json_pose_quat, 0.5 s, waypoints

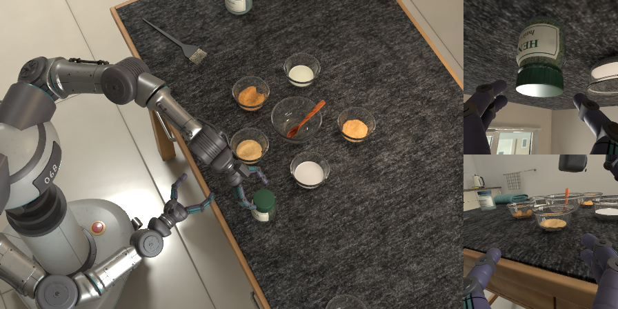R 422 93 41, 34 94 0, 94 -34 0, 69, tips 0 -41 96, 8 40 97, -8 40 97. L 562 103 88, 67 -9 -73, 14 99 0, 57, tips 0 34 96, 8 -34 97, -8 -34 97. Camera 778 -566 1628, -17 43 -89, 94 33 -3
{"right": {"position": [0.422, 0.093, 0.041], "rotation": [0.407, -0.580, -0.404, -0.578], "gripper": 0.069, "thumb": [0.000, -0.041, 0.096], "index": [0.008, 0.040, 0.097], "middle": [-0.008, 0.040, 0.097]}, "left": {"position": [0.562, 0.103, 0.088], "rotation": [0.365, 0.065, 0.929, -0.025], "gripper": 0.057, "thumb": [0.000, 0.034, 0.096], "index": [0.008, -0.034, 0.097], "middle": [-0.008, -0.034, 0.097]}}

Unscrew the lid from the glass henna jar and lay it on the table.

{"right": {"rotation": [0.407, -0.578, -0.408, -0.578]}, "left": {"position": [0.574, 0.100, 0.072], "rotation": [0.365, 0.061, 0.928, -0.027], "gripper": 0.032, "thumb": [0.000, 0.023, 0.096], "index": [0.008, -0.019, 0.097], "middle": [-0.008, -0.019, 0.097]}}
